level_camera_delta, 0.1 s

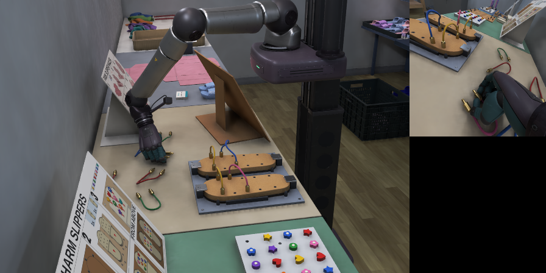R -168 693 1324, 30 95 7, 13 3 -99, 4, tips 18 32 107, 18 59 107, 7 43 74, -10 40 66, -22 39 60. Base. Camera 689, -2 42 91, 100 4 0

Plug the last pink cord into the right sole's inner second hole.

R501502501500500500499t500503498i500497499m500500500r500500499l500500500 B500500500
